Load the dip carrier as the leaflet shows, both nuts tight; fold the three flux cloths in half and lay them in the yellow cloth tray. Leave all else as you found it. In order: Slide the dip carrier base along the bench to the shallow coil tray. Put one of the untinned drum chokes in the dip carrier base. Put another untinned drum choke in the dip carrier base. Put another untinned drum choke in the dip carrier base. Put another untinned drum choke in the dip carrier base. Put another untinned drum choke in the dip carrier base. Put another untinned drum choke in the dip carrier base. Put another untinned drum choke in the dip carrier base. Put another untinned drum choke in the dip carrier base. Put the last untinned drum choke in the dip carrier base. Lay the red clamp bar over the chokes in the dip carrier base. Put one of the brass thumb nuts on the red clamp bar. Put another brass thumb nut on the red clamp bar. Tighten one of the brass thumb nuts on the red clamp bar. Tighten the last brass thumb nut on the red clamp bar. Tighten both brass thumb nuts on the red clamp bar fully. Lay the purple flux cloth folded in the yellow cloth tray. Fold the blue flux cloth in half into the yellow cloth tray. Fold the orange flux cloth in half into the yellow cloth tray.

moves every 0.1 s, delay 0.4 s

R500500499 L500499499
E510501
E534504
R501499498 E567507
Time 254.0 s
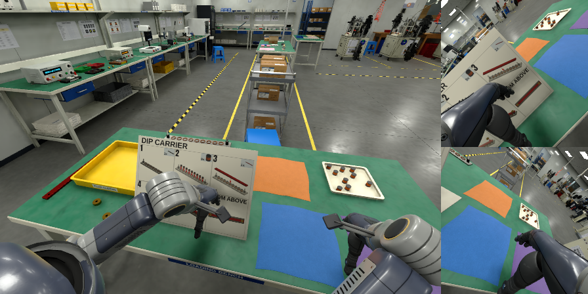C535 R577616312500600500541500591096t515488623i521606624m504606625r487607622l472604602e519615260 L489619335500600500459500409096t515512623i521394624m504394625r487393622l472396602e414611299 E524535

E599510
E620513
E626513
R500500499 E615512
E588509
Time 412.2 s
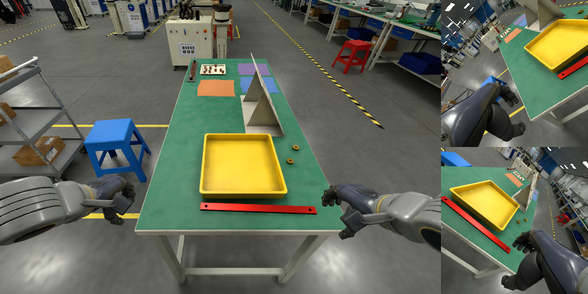C543 R568606306500600501497499600064t515507625i521586625m504587626r487587621l472589609e617580226 L438607312500600500501500400042t515482625i523425625m506425625r490460566l479461560e367551243 E500543

B500432500
B500434499
B500437500
B500440500
B500444500
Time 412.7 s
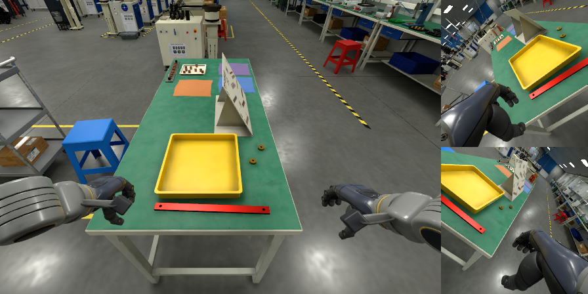C543 R568606306500600501497499600064t515507625i521586625m504587626r487587621l472589609e617580226 L438607312500600500501500400042t515482625i523425625m506425625r490460566l479461560e367551243 E500543

B499448499
B499452500
B500458500
B501464500
B500469500
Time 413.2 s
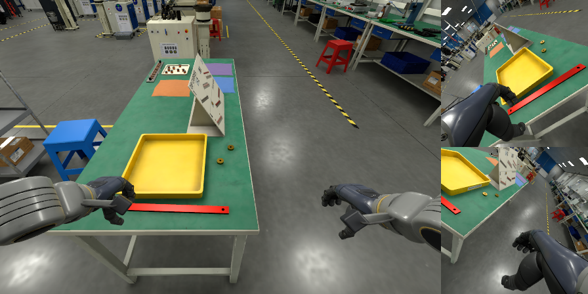C543 R568607306500600501497499600064t515507625i521586625m504587626r487587621l472589609e618580226 L438606312500600500501500400042t515482625i523425625m506425625r490460566l479461560e368551243 E500543

B500475500
B500482500
B500489500
B500495500
B500497502
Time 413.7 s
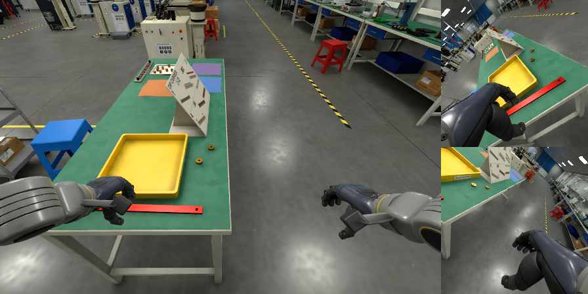C543 R568607306500600501497499600064t515507625i521586625m504587626r487587621l472589609e619580226 L438607311500600500501500400042t515482625i523425625m506425625r490460566l479461560e369551242 E500543

B500495508
B500490515
B500484522
B500479528
B501476535
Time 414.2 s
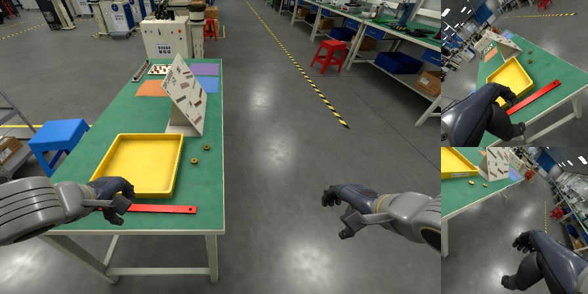C543 R568606306500600501497499600064t515507625i521586625m504587626r487587621l472589609e621580226 L438607312500600500501500400042t515482625i523425625m506425625r490460566l479461560e371551243 E500543

B501472541
B502468546
B502464552
B502460557
B502457562
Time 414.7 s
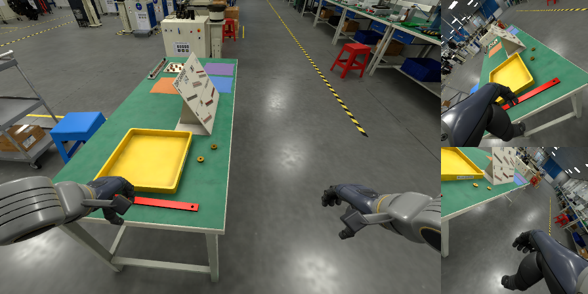C543 R568606306500600501497499600064t515507625i521586625m504587626r487587621l472589609e619580224 L438606312500600500501500400042t515482625i523425625m506425625r490460566l479461560e370551245 E500543

B503454566
B503452570
B503449573
B504447576
B504446579
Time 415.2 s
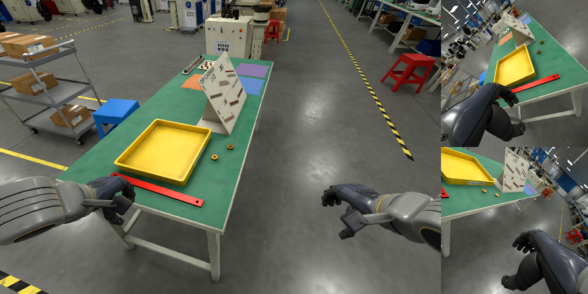C543 R568606306500600501497499600064t515507625i521586625m504587626r487587621l472589609e619580223 L438606312500600500501500400042t515482625i523425625m506425625r490460566l479461560e369551246 E500543

B504445581
B505443582
B505442583
B504443583
B504443583
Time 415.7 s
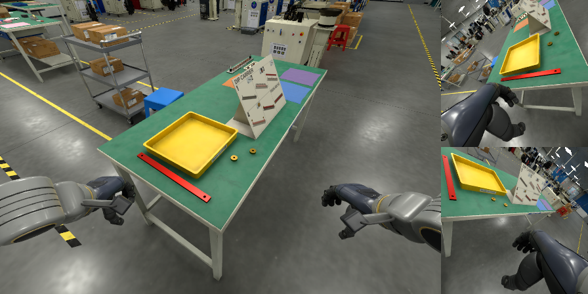C543 R568606306500600501497499600064t515507625i521586625m504587626r487587621l472589609e618580222 L438606312500600500501500400042t515482625i523425625m506425625r490460566l479461560e369551247 E500543

B504444582
B504445580
B504446578
B504447576
B504450573
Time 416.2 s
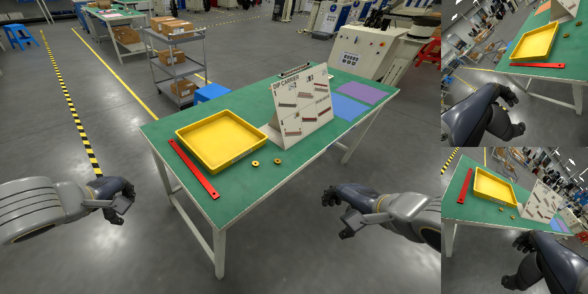C543 R568606306500600501497499600064t515507625i521586625m504587626r487587621l472589609e618580222 L438606312500600500501500400042t515482625i523425625m506425625r490460566l479461560e369551247 E500543

B503453569
B503455565
B502458561
B502461556
B502465550
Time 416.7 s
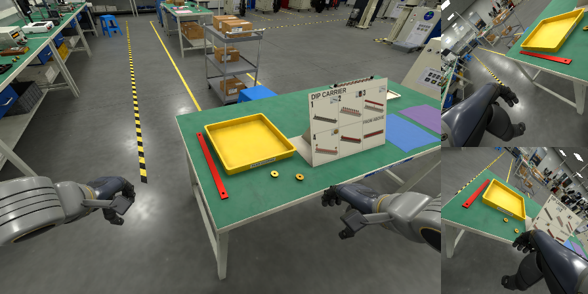C543 R568607306500600501497499600064t515507625i521586625m504587626r487587621l472589609e618580223 L438606312500600500501500400042t515482625i523425625m506425625r490460566l479461560e369551246 E500543

B501469545
B501473539
B501477533
B500482527
B500486520
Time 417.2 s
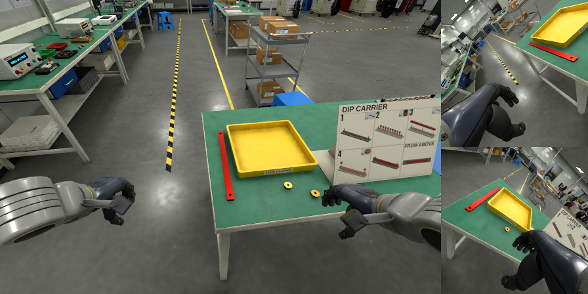C543 R568607306500600501497499600064t515507625i521586625m504587626r487587621l472589609e619580224 L438606312500600500501500400042t515482625i523425625m506425625r490460566l479461560e369551245 E500543

B500491513
B500495507
hold
B500496500
B500492499
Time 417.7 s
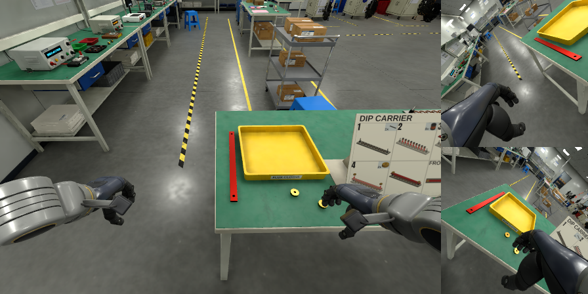C543 R568607306500600501497499600064t515507625i521586625m504587626r487587621l472589609e620580225 L438606312500600500501500400042t515482625i523425625m506425625r490460566l479461560e370551243 E500543

B500487500
B500482500
B500478500
B500474500
B500471500
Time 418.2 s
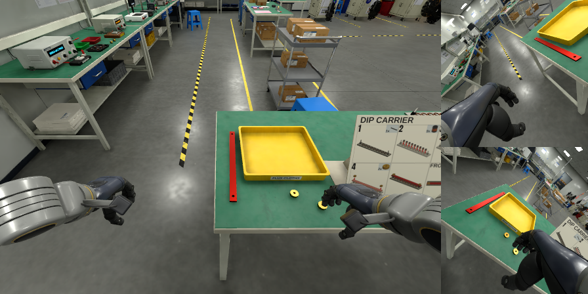C543 R568606306500600501497499600064t515507625i521586625m504587626r487587621l472589609e621580226 L438607312500600500500500400042t515482625i523425625m506425625r490460566l479461560e371551243 E500543

B500467500
B500463500
B500459500
B500456499
B500453499
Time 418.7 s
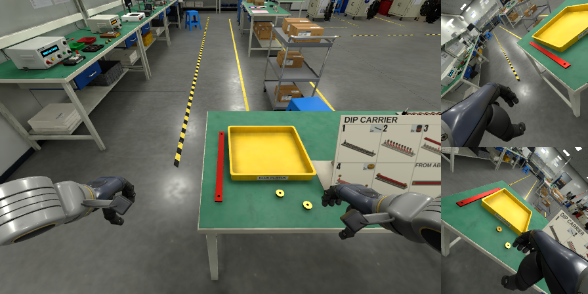C543 R568606306500600501497499600064t515507625i521586625m504587626r487587621l472589609e620580226 L438607312500600500501500400042t515482625i523425625m506425625r490460566l479461560e370551243 E500543

B500450500
B500447500
B500444500
B500441500
B500438500
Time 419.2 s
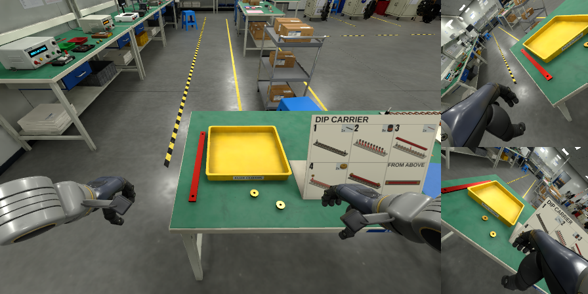C543 R568606306500600501497499600064t515507625i521586625m504587626r487587621l472589609e618580226 L438607312500600500500500400042t515482625i523425625m506425625r490460566l479461560e369551243 E500543

B500436499
B500434499
B500432500
B500431500
B500430500
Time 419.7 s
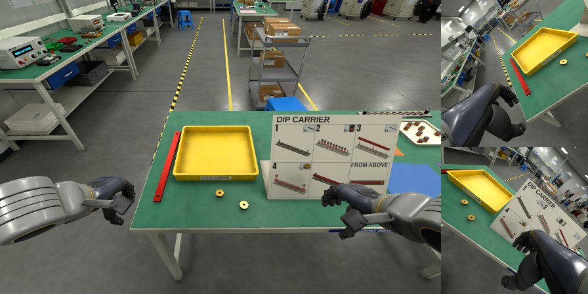C543 R568606306500600501497499600064t515507625i521586625m504587626r487587621l472589609e618580226 L438607312500600500500500400042t515482625i523425625m506425625r490460566l479461560e368551243 E500543

B500429500
B500427500
B500427499
B500426499
B500426500
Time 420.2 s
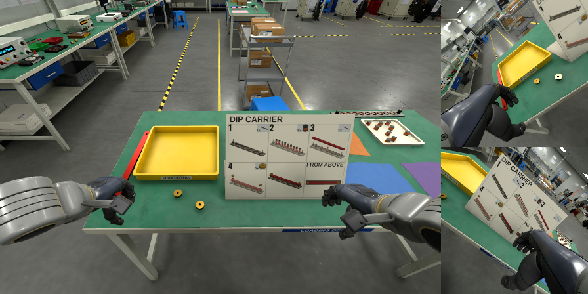C543 R568606306500600501497499600064t515507625i521586625m504587626r487587621l472589609e617580226 L438607312500600500501500400042t515482625i523425625m506425625r490460566l479461560e367551243 E500543

B500427500
B500427499
B500427499
B500428500
B500430500
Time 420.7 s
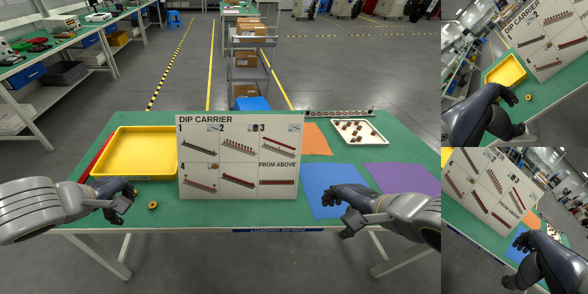C543 R568606306500600501497499600064t515507625i521586625m504587626r487587621l472589609e617580226 L438607312500600500501500400042t515482625i523425625m506425625r490460566l479461560e367551243 E500543

B500431500
B500433500
B500434500
B500436499
B500438499
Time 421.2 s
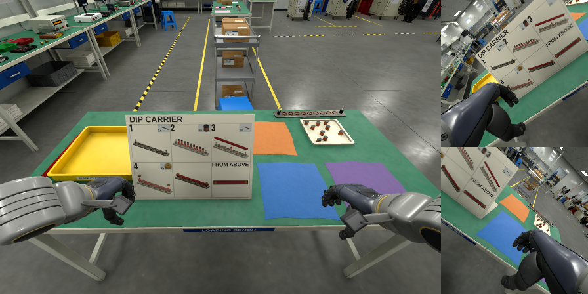C543 R568607306500600501497499600064t515507625i521586625m504587626r487587621l472589609e617580226 L438606312500600500501500400042t515482625i523425625m506425625r490460566l479461560e367551243 E500543

B500441500
B500444500
B500447500
B500449500
B500452500
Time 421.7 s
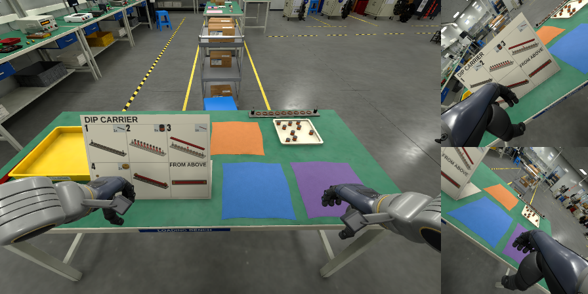C543 R568607306500600501497499600064t515507625i521586625m504587626r487587621l472589609e617580226 L438606312500600500501500400042t515482625i523425625m506425625r490460566l479461560e367551243 E500543

B500456499
B500460499
B500463500
B500466500
B500470500
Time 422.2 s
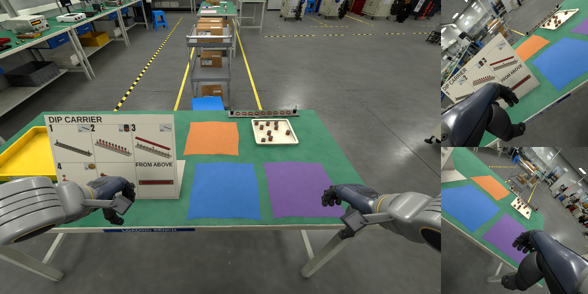C543 R568607306500600501497499600064t515507625i521586625m504587626r487587621l472589609e618580226 L438606312500600500501500400042t515482625i523425625m506425625r490460566l479461560e368551243 E500543

B500475500
B500479500
B500483500
B500487500
B500491500
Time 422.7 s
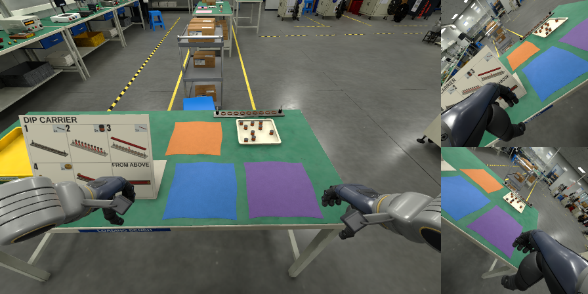C543 R568607306500600501497499600064t515507625i521586625m504587626r487587621l472589609e619580226 L438606312500600500501500400042t515482625i523425625m506425625r490460566l479461560e369551243 E500543

B500495500
hold
hold
B501499500
B506493500
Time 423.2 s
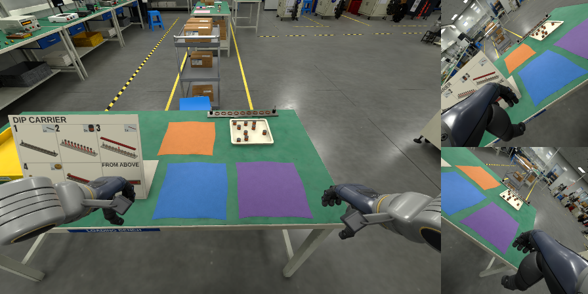C543 R568607306500600501497499600064t515507625i521586625m504587626r487587621l472589609e620580226 L438606312500600500501500400042t515482625i523425625m506425625r490460566l479461560e370551243 E500543

B515482501
B524470502
B531462503
B533460503
B531463503
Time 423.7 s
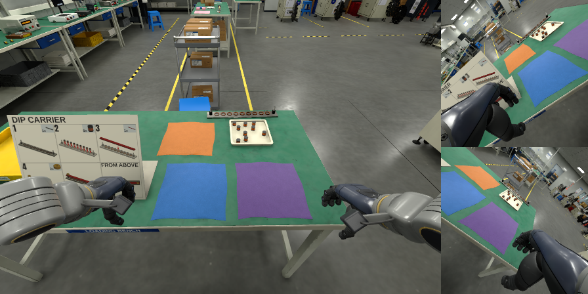C543 R568606307500600501497499600064t515507625i521586625m504587626r487587621l472589609e621580226 L439607312500600501501501400042t515482625i523425625m506425625r490460566l479461560e372551243 E500543

B524470502
B515482501
B506494500
B507501500
B516501500
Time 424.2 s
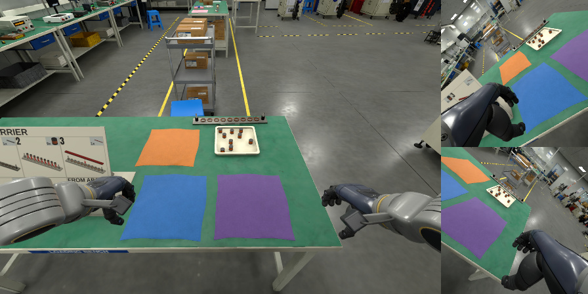C543 R568607306500600500497500600064t515507625i521586625m504587626r487587621l472589609e618580223 L438606311499600500500500400042t515482625i523425625m506425625r490460566l479461560e368551240 E500543

B528500500
B538500500
B546500500
B552499500
B556500500
